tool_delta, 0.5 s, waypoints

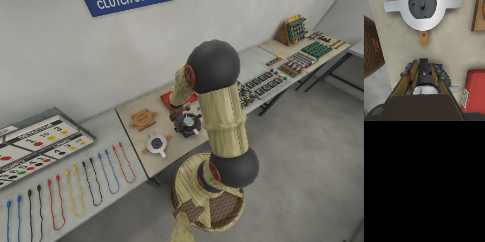R -29 788 442, 0 100 0, -55 1 84, 37. Camera 880, 0 85 53, 100 0 0

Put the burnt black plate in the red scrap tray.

R500499499500500500481
